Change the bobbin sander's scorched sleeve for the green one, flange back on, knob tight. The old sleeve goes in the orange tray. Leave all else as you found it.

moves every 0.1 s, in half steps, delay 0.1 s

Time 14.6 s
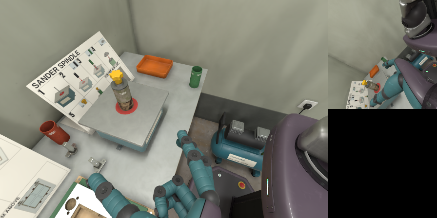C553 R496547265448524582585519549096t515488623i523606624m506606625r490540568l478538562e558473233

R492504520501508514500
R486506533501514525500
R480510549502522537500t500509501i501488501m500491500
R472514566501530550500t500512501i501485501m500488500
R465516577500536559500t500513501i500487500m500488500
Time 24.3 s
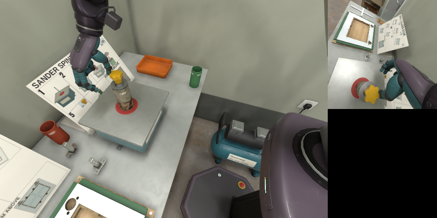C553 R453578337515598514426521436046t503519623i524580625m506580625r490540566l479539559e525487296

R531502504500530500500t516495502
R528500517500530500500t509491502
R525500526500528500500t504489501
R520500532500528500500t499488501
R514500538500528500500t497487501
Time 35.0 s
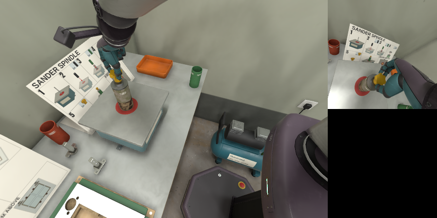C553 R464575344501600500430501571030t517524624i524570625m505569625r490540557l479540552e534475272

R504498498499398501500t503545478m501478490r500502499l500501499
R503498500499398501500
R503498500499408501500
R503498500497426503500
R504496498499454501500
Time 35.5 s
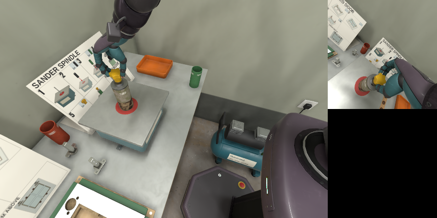C553 R464575344501600501401501511030t515524624i525570625m507570625r490542556l478542551e544473296

R504494498499476501500
R503492500499490501500
R503492500
hold
R503496500500498500500
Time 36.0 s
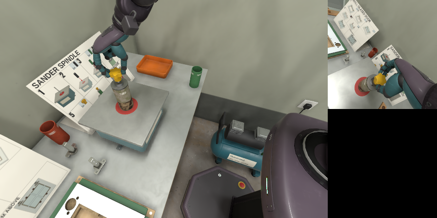C553 R464574344500600500400500495030t514524624i525569625m507570625r490542556l478542551e545473298

hold
hold
hold
R503494500
R504490498500502500500
R508484491500506500500t507545478
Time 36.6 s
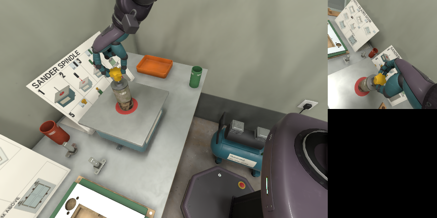C553 R464574344500600500400500494030t514524624i525569625m507570625r490542556l478542551e545473298

R518482481500512500500
R530484465500520500500
R542490451500530500500
R548506444500538500500
R548526444500544500500
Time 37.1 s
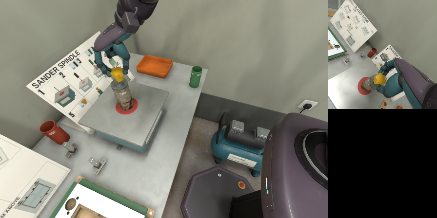C553 R468571338500600500400500507030t514524624i525569625m507570625r490542556l478542551e551468290

R542552449500548500500
R533572457500548500500t508545478
R530586465500550500500
R528596469500548500500
R528598472501548499500
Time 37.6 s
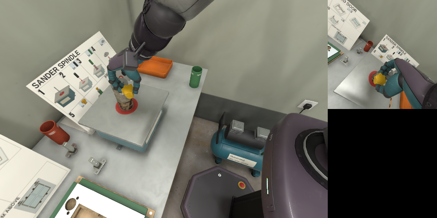C553 R475583328500600500408500540030t516524624i525570625m507570625r490542556l478542551e551467287

R529598475501548499500
R524592476500542500500
R519586479500536500500
R513570485500524500500
R508554491500516500500
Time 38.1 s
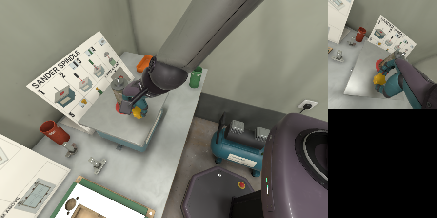C553 R480601324500600500423500564030t516524624i525570625m507570625r490542556l478542551e545473298

R505534494
R504520498
hold
Rt504535486i496480494m498482493
Rt501513497i499493498m499494498
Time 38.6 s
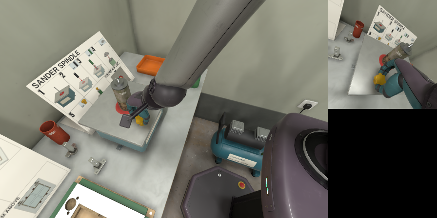C553 R481609323500600500428500569030t516524624i525569625m507570625r490542556l478542551e540478302

R503500500500498500500t500499500i500501500m500501500
Rt500497500i501503500m501503500
Rt500496500i500505500m501505500
Rt500491499i500510500m500510500r500500503l501498502
Rt499493500i499507500r500499504l501497503
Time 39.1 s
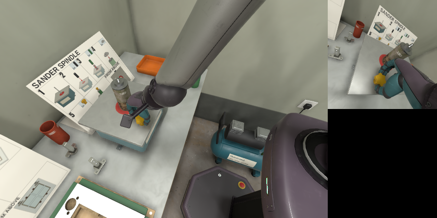C553 R481609323500600500427500569039t516520625i525574626m507574625r490542556l478542551e540478303

Rt499497500i499502500m499502500r500500505l500498505
Rr500499504
R501494501t500502500r500500504l500500502
R501484501i500499500r500500502l501500502
R501470501499496504500t500501500r500500502
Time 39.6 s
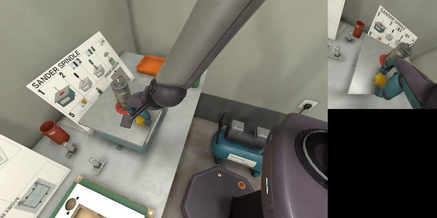C553 R481609323500600500427500568047t515515624i524578626m506578625r490541563l478539556e541477302

R503454503495492509500r500500502l500500502
R500438506489488515500l500500502
R498424514483484522500r500499501
R490412523480484525500t500505500i500495500m500495500r500499501
R485400535477490525500
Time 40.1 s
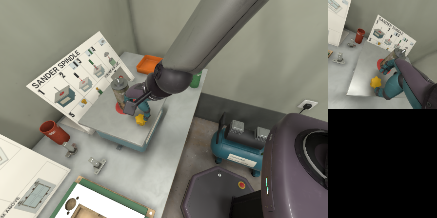C553 R480600323494600495423498564047t515516624i524578626m506578625r490541565l479539559e550473303

R481398539478502518500t500505500i500494500m500495500
R479406538482514511500t500501500i500499500m500499500
R476418532485522505500t500506499i499496499m500497499r500500499
R476436527490526499500t500502500i500499500m500498500r499500500
R478452524496528496500t500506499i500496499m500497499r500500499e452490399
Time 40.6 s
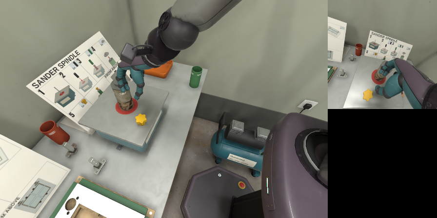C553 R475579330481596481426499567033t515523624i523571625m506572625r490540565l479539559e560466294

R483464522498530493500t500499500i500501500m500501500r500500501e449500407
R483474525501534490500m500500501e444510413
R479484532504540487500m500501501
R475490534506544484500
R470494535508548483500
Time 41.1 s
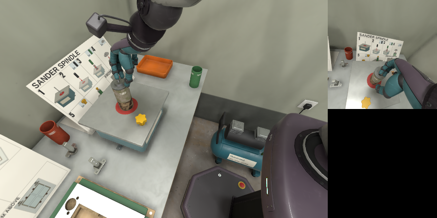C553 R471574335483597483441504581032t515523624i523571625m506571625r490540566l479539559e551467280

R472494534509548484500
R474498531511548483500
R480502525511548483500
R484510518511546483500
R489520512509542484500
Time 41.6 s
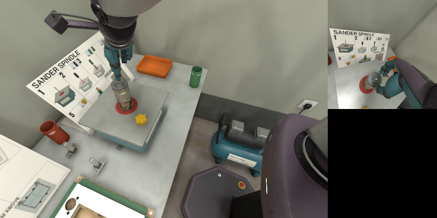C553 R465573342491599493472504596033t515523624i523571625m506571625r490540566l479539559e531479261

R495532506509536487500
R500540503507528490500
R501544501504518493500
R503538503
R503528503m500498500
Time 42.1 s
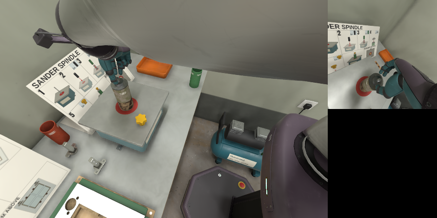C553 R464581343500600500497500600033t515523624i523571625m506571625r490540566l479539559e517495251

R504516501t500504501i500496501m500495500
Rm500495500
R503502500t500504500i500495500m500495500
Rt500500499i500493500m500499500
Rt500504499i500497499m500498499
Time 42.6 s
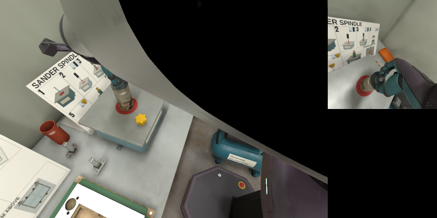C553 R464583343500600500497500600027t515525625i524568626m506567626r490540566l479539559e517496252

Rt500512497i500495498m500495498r500500498l500500499
Rt501521495i499493497m500492497r500500497l501500497
Rt502520495i499492498
R504498501t502515496i499493498m500493497r500500497
R504494501t502517496i499491498m500492497r500500497l501500498
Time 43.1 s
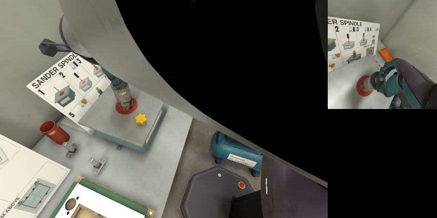C553 R464584343500600500497500600024t515527624i524566625m506566625r490540563l479539557e517496252

R504486501t502518495l500500498
R503472500i498491498r500500497l500500498
R504458501m499492497r500500497l500500498
R513446501l500501498
R524442503r500501497l500501498
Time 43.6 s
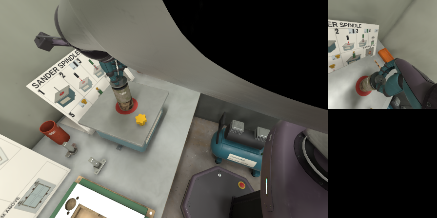C553 R464578343500600500497500600024t515527624i524566626m506566625r491540559l479539553e519493251

R547454502
R565476503t501515496m500493498l500501499
R579512502i499492498m500494498r499501499l500501499
R582548502
R575584501r499501499l500501499
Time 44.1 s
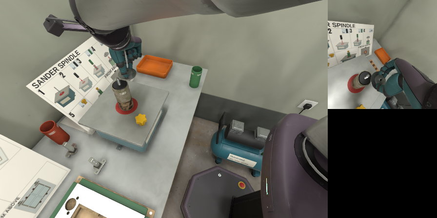C553 R476575344500600500497500600024t516527624i524566626m506566625r490542557l478541551e525486250

R564608501
R551622501
R540622501i498491497m500493497r500501500
R527612500t502517495i498490497m500492497
R517596502t502519495i498489497m500491497
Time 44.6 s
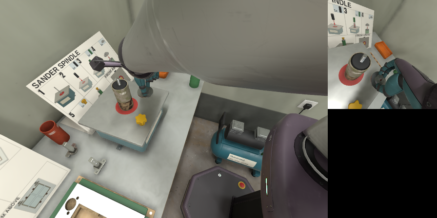C553 R486599344500600500497500600024t516527624i524566625m506565625r490542556l478542551e518493253

R509570502t502521494
R507546501
hold
R503508500
hold
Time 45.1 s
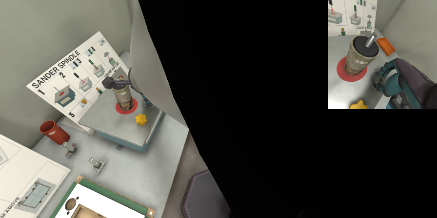C553 R487609344500600500497500600024t516527624i524566626m506566625r490543556l478542551e514499254

hold
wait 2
R503502500
R503506500
R503512500
R503516503
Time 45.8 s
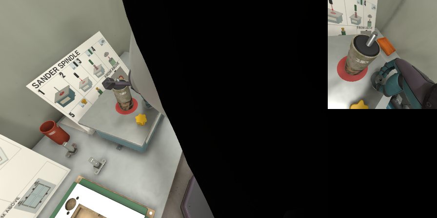C553 R486610344500600500497500600024t516527624i524566626m506566625r490543556l478542551e513499255

R503516503
R503512503
R503506500
Rt501515496i499491498m500493498
Rt500505499i500497499m500498499
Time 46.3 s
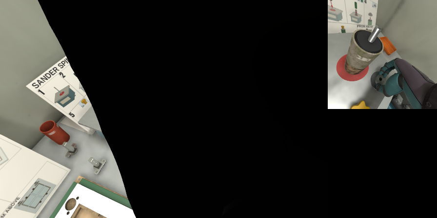C553 R487612344500600500497500600024t516527624i524567626m506566625r490543556l478542551e512501255

R503498500t500499500i500501500m500501500
Rt500497500i500503500m500503500
Rt500495500i499505500m500505500
Rt500493500i499508500m500508500r500499502l500498504
R501498501i500506500r500498506l500499503
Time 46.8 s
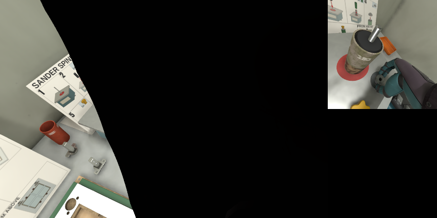C553 R487612344500600500497500600035t515522625i523572626m506571625r490542557l478541551e512501255

Rt500497500i500503500m500503500r500499504l501498506
Rr500499503l501499504
Ri500499500r500500502l500500503
R503498500l500500502
R503492500r500500502
R503486500t500495500i500505500m501506500r500500502
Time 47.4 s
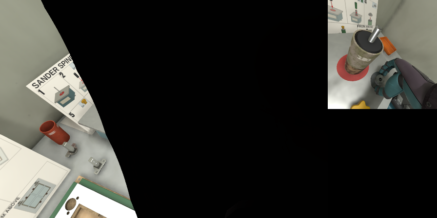C553 R486612344500600500497500600041t515519625i524574626m506574625r490541563l478540558e512501255

R501476501500498506500t500484500i500517500m501517500r500500502l501500501
R501468501501500511500t500484500r500500502l501500501
R501460501500500521500
R500456503500500530500
R500458503499500537500r500499501
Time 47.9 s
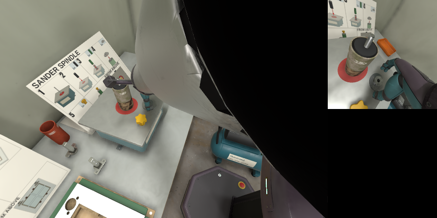C553 R486608344495600500497500600072t515504625i524591626m507590626r490541565l479539559e515496256

R499460504499500543500
R499460504498502544500
R497460503499502545500
R492462500499500543500
R483466501500500538500
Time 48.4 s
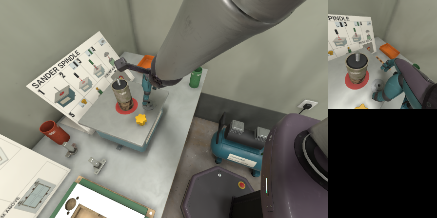C553 R484598344464593499498500600074t515502625i524591626m507591625r490540566l479539559e529480271

R469472501500500530500
R453480501500500521500
R441488500499500513500
R433494499
R436498499
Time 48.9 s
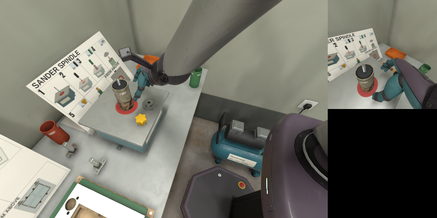C553 R476594345449586499498500600074t515502625i524591626m507591625r490540566l479539559e531478276

R445498498t500503500i500497500m500497500
R463498499t500505500i500499500m499498500
R476498500500498500500t500504500i500498500m500496500
Rt500504500i500497500m500495500
R497500500500500500500t500504500m500495500
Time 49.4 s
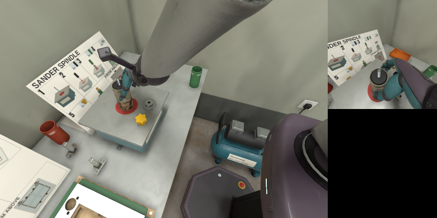C553 R465593344448585499497500600068t515506625i524589626m506588625r490540566l479539559e526482272

Rt500504500i500497500m500495500
Rt500504500i500497500m500495500
Rt500504500i500497500m500495500
R501498501t500504500i500497500m500495500
Rt500504500i500496500m500495500
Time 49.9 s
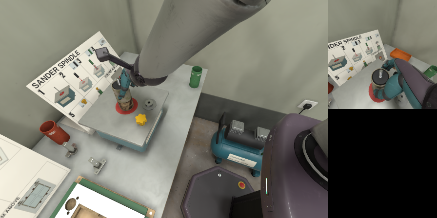C553 R465594344448585499498500600056t515511625i523584626m506580626r490540566l479539559e526482271

Rt500499500m500498500
Ri500496500m500500499
Ri500495500
Ri500495500
Ri500495500
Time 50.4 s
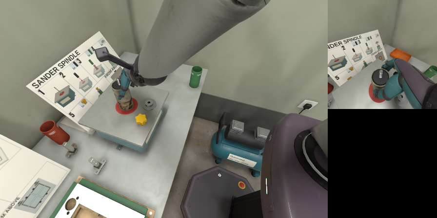C553 R464593344448585499498500600053t515510625i523579626m506579625r490540566l479539559e525482271

R504492501t500504499i500498499m500499500
R504482501t500512499i500496499m500496500r500501498l500500499
R503458500t501519498i499493499m500493499r500500497l500500497
R503432500t501518498i499491499m500493499
R503404500t502518498i499489498m500491498r500500497
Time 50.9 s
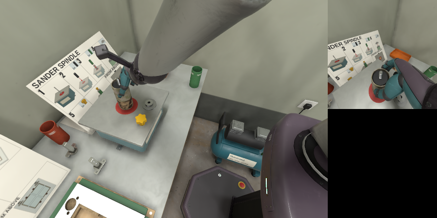C553 R465591344448585499498500600050t515513624i524577625m506578625r490540564l479539558e527481270

R503382500r500500497l501501498
R501368501l501501498
R501362501t501518498i499490499r500500497l501501498
R505374510500502500500l500500498
R508394521
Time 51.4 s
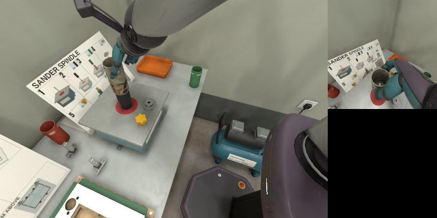C553 R464565344448585499498500600048t515513624i524576625m507576625r490540560l479540554e540473258

R513434542499506501500r500501497l500500498
R517476567499508501500
R525520591500512500500
R529548608501514501500r500501499l500501499
R532568616501516501500
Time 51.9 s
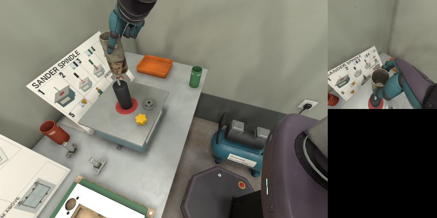C553 R466556353448585500502501600048t515513624i524576626m507576625r490541557l479540552e541472262

R534574620501516501500
R535576622500516500500r499501499l500501499
R534576623500516500500
R534578623500518500500
R534578623500518500500
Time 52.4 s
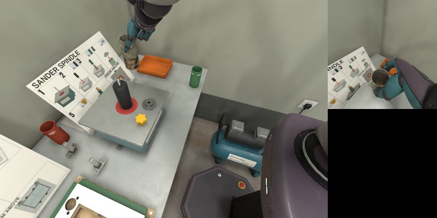C553 R472571378448585507513500599048t515513624i524576626m507576625r490542556l478542551e532478282

R534578620500518500500
R534576620501516501500
R532576619501516501500
R531576620501516501500
R531578620500516500500
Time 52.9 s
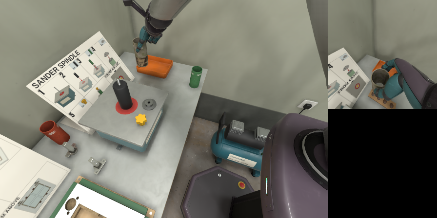C553 R479588406450585513526500597048t515513624i524576626m507576625r490542556l478542551e524495307

R531578620500516500500
R532576619500516500500
R532576619501518501500
R529574616501518501500
R529570611501516501500
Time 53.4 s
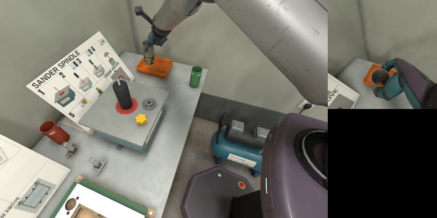C553 R484603429451585518536501593048t515513624i524576626m507576625r490542556l478542551e521512321

R524560595501512501500
R519546574501510501500
R512530549
R505514524501504499500
R503504508
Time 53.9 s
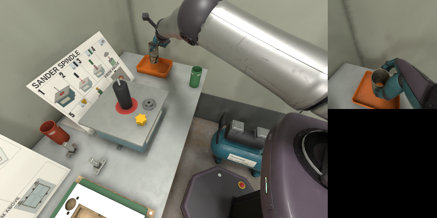C553 R489616449453585523544501590048t515513624i524576626m507576625r490542556l478542551e523536333

Rt502519497r500501500
hold
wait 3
R501498496
hold
R501496496
